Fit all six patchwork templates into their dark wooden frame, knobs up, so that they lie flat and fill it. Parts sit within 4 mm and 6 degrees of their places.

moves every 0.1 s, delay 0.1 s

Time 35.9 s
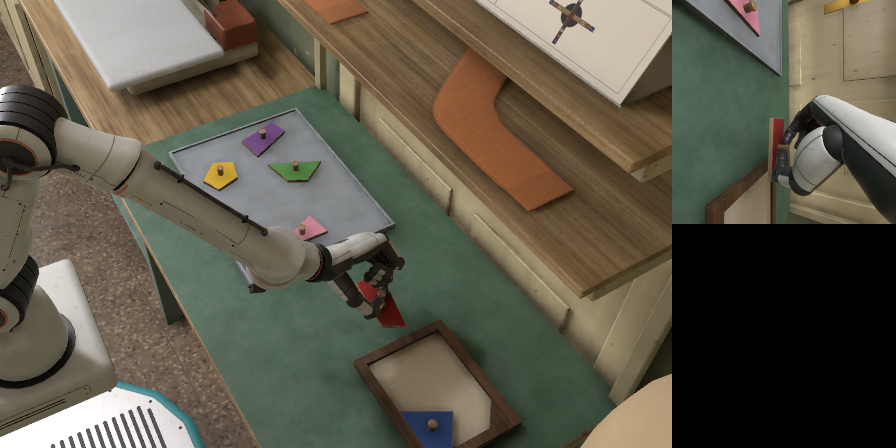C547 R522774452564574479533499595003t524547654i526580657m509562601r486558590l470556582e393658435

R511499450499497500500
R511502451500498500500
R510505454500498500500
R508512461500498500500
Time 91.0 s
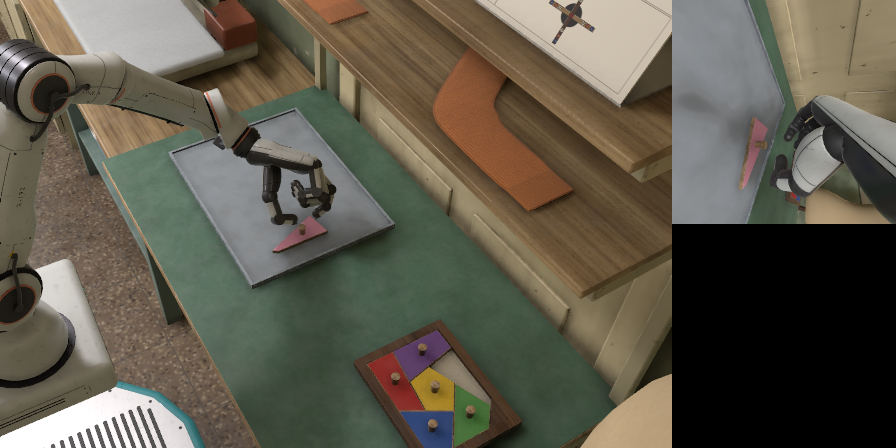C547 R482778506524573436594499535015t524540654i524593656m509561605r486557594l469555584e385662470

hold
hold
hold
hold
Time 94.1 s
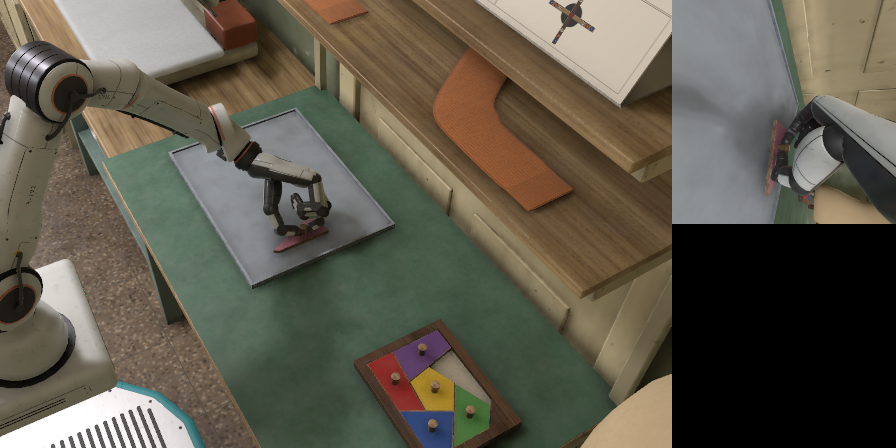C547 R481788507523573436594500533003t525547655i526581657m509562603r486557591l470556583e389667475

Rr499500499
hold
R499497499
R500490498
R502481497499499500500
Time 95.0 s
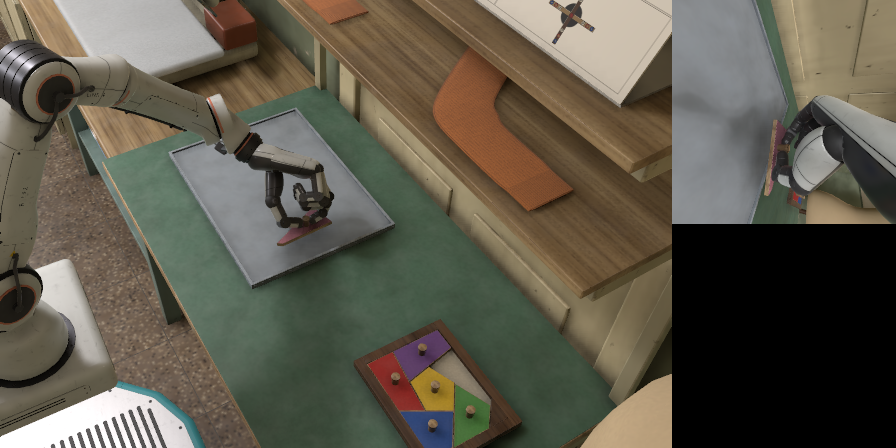C547 R484778504527572436592500539002t525548655i526581657m509562602r486557590l470556581e386662469

R528492464499483499500
R528497464499482499500
R525499467499483499500
R522499471500485498500
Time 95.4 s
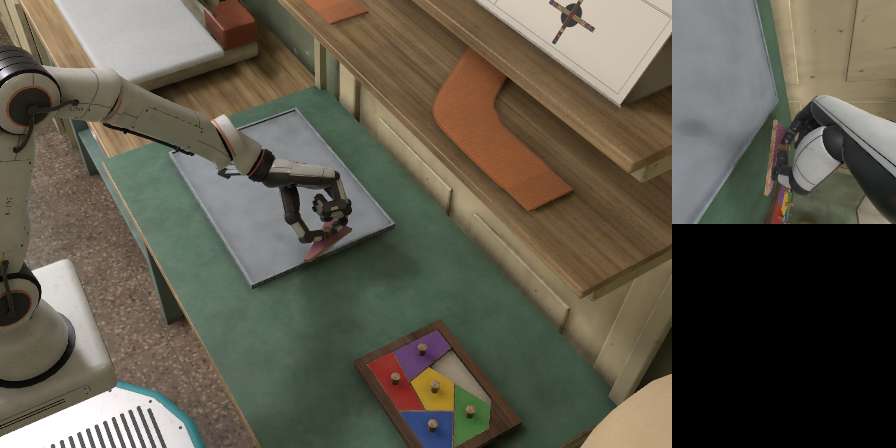C547 R497774491542570443580500560002t525548655i526581657m509562602r486557590l470556581e384657456

R519500474500487498500
R515500478500489499500
R513500481500491500500
R512499483501492500500
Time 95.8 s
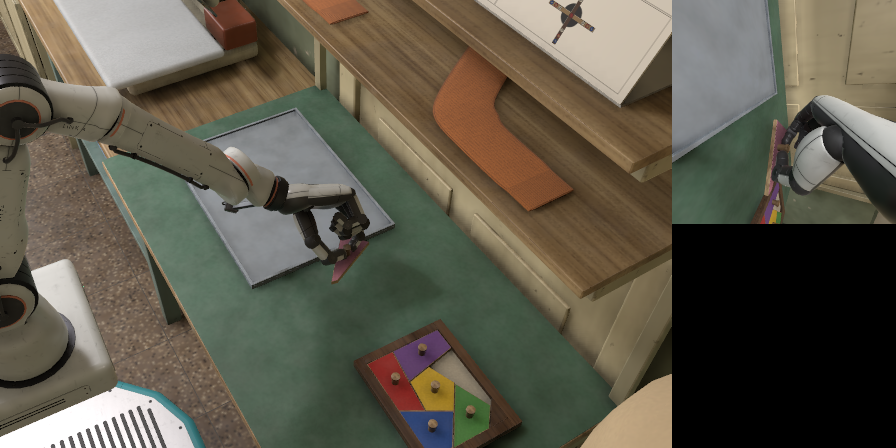C547 R506774480554569452567500575002t525548655i526581657m509562602r486557590l470556581e385656449

R513499483501492499500
R511499485500492499500
R510500486500493500500
R510499486500494500500
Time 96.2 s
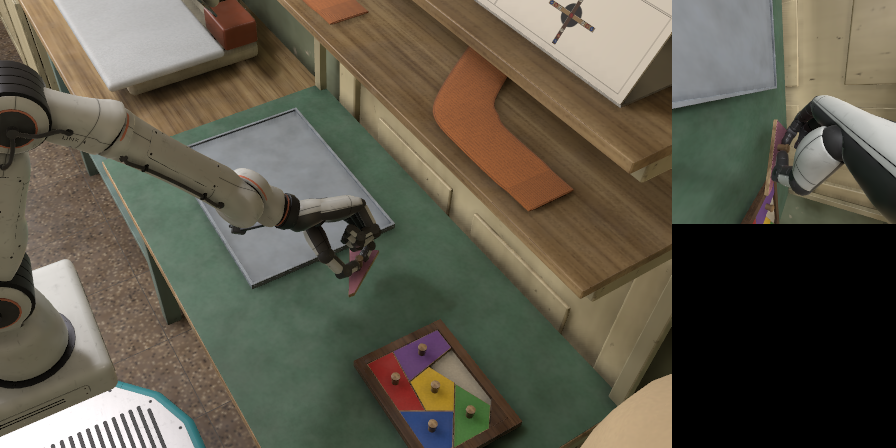C547 R512774474560569459557500582002t525548655i526581657m509562602r486557590l470556581e387656445

R510499486500494500500
R510499487500493499500
R510500486500493500500
R511499485500493500500
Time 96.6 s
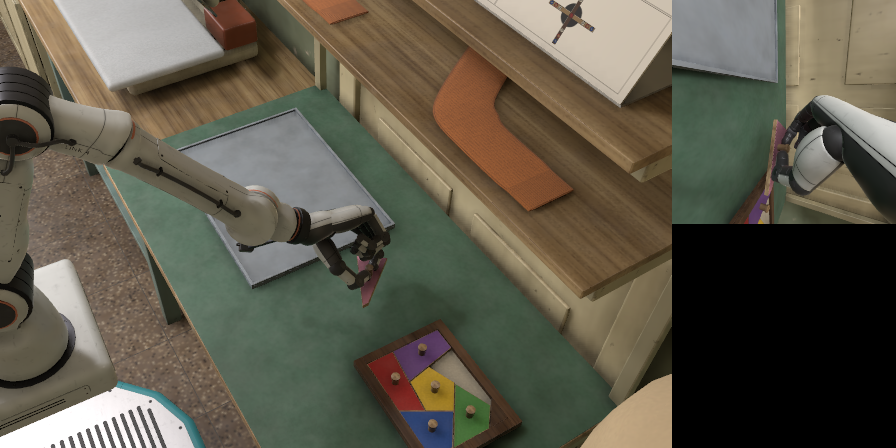C547 R517774469564568464549500587002t525548655i526581657m509562602r486557590l470556581e389656443

R512498485501493500500
R511499486501493500500
R511500485500493500500
R512499485500492500500
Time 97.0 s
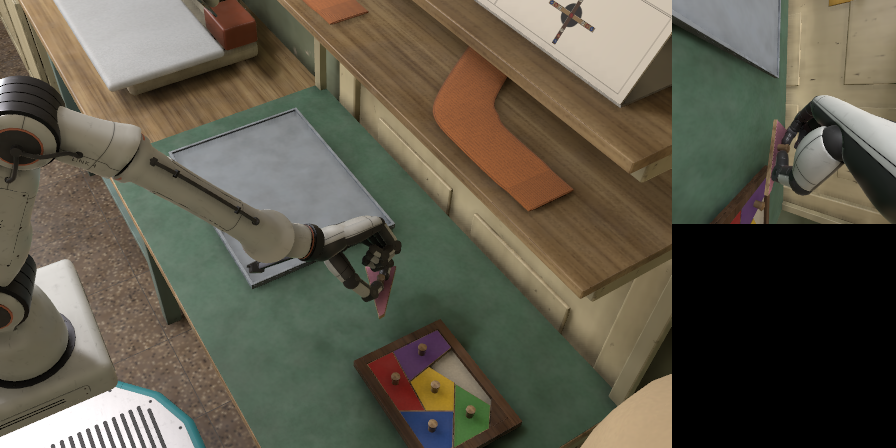C547 R523774462567569473538500593002t525548655i526581657m509562602r486557590l470556581e394658438

R516499480501490500500
R520499474501487501500
R524499470501485501500
R527499467501483501500
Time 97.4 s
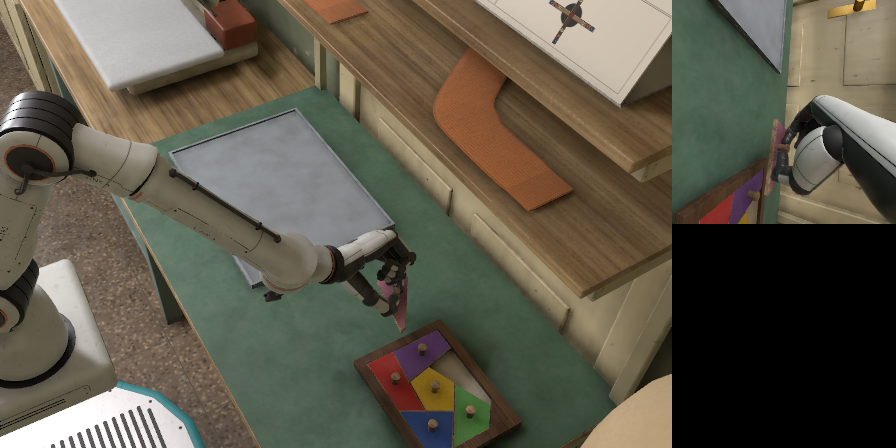C547 R529774455570569483524500597002t525548655i526581657m509562602r486557590l470556581e400661434

R529500464500482502500
R530499462500482502500
R528500465501483502500
R526502468500484502500
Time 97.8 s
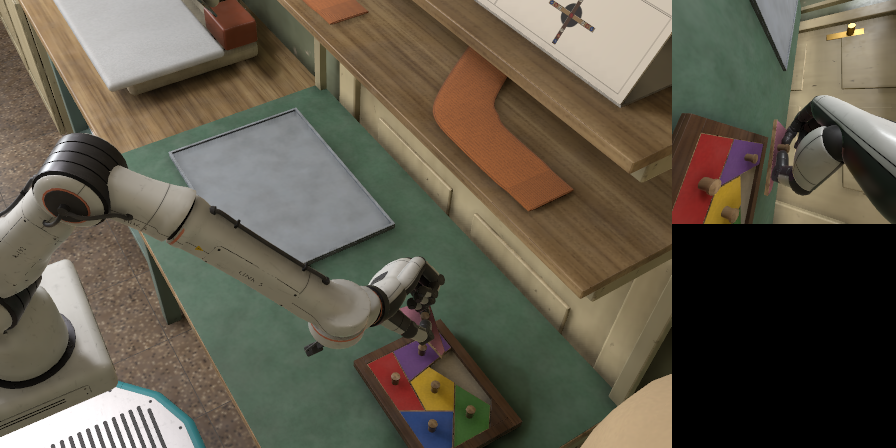C547 R542774441571571502498500600002t525548655i526581657m509562602r486557590l470556581e414671424

R524504471500485501500
R521509475500488501500
R517515479500490501500
R512517487500493500500
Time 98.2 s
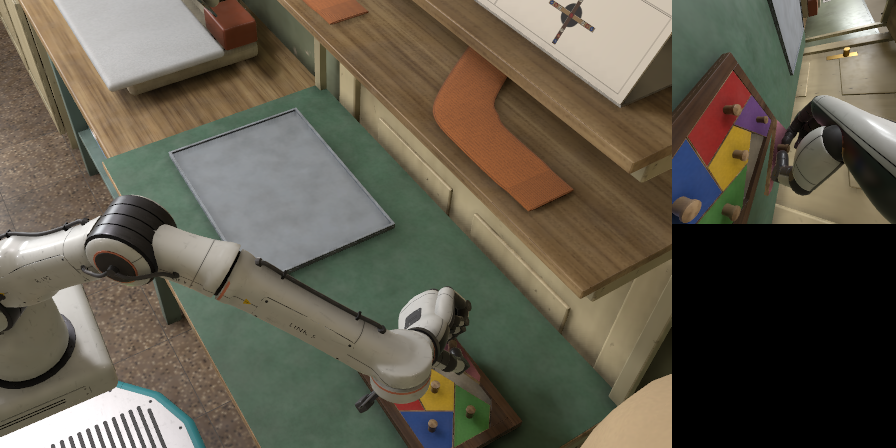C547 R552777429566573517475500597002t525548655i526581657m509562602r486557590l470556581e429690414

R505515495
R501508500500500499500
R500501501
hold
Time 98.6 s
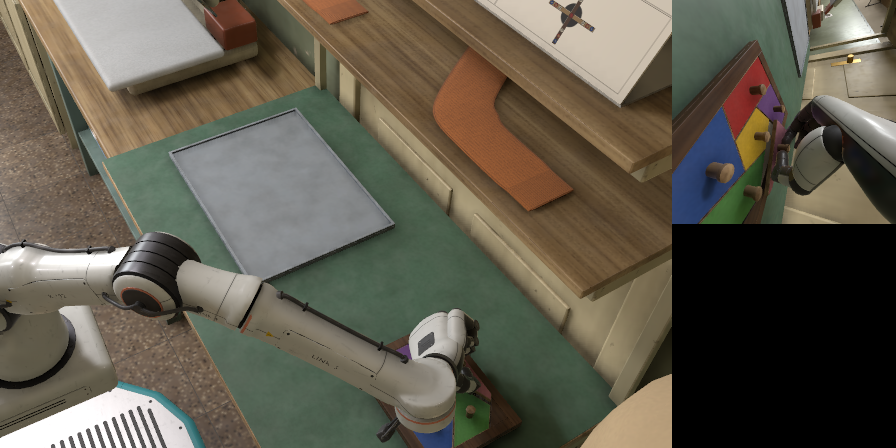C547 R555784425564574522468499595002t525548655i526581657m509562602r486557590l470556581e434702411

hold
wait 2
R499498501
R498498502
R498498502
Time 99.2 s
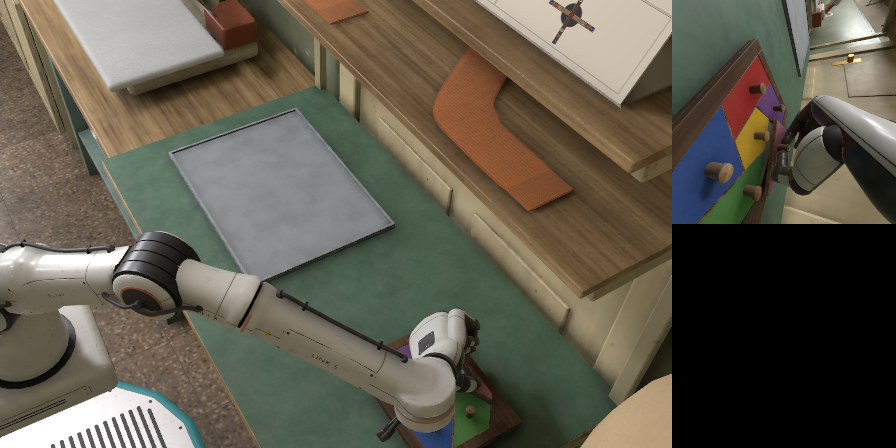C547 R555783425564574522469499595002t525548655i526581657m509562602r486557590l470556581e434702411

hold
hold
R499500500
R498502500500499500500
R498503500
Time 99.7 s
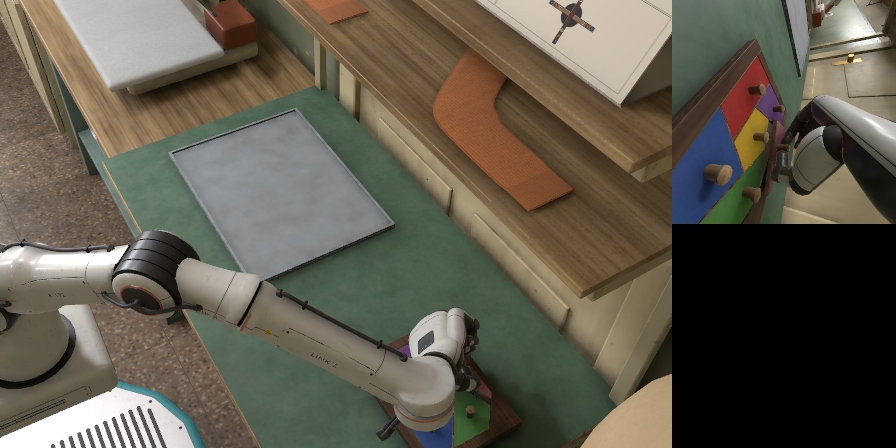C547 R555784426564574522468499595002t525548655i526581657m509562602r486557590l470556581e434702411

R499503500
R499503500
R499504500
R499503500
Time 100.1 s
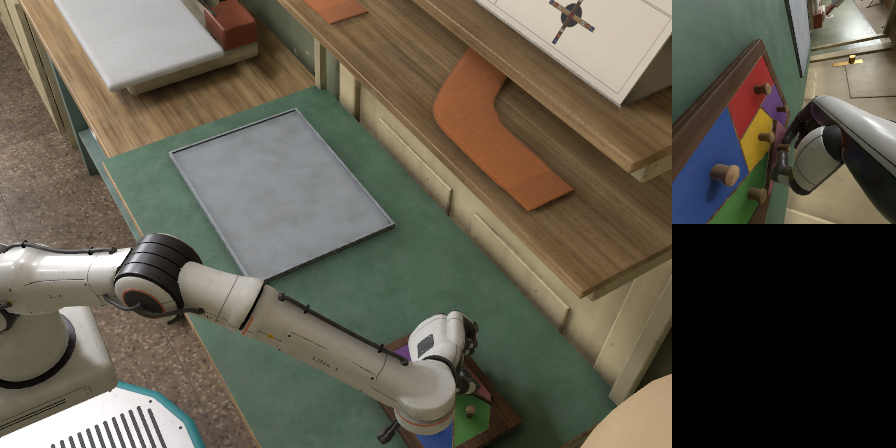C547 R555786425564574522468499595002t525548655i526581657m509562602r486557590l470556581e435703411

R499503500
R499502501
R499501501
hold
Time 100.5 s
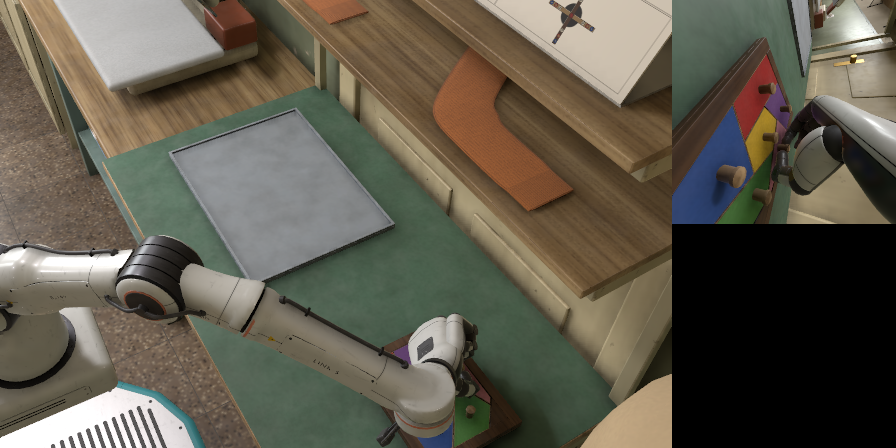C547 R555787425564574522468499595002t525548655i526581657m509562602r486557590l470556581e435704411

hold
Rt500501500i500499500
hold
Rt500499500i500501500
Rt500498500
Rt500497500i500502500
Rt500497500i499503500
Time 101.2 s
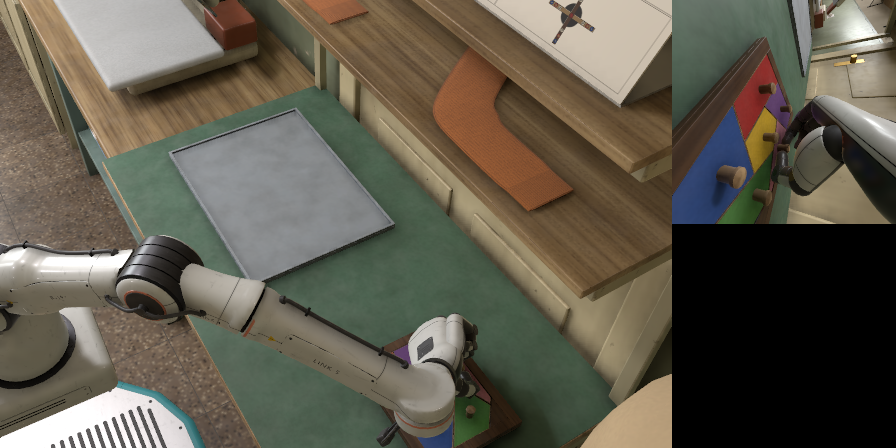C547 R555788425564574522468499595004t524546655i526582657m509562602r486557590l470556581e435704411

Rt500495500i499508500m500500501r500500501l500500501
Rt500494500i499510500m500500502r500500502l500500502
Rt500497500m500500503
Rr500500502l501500502
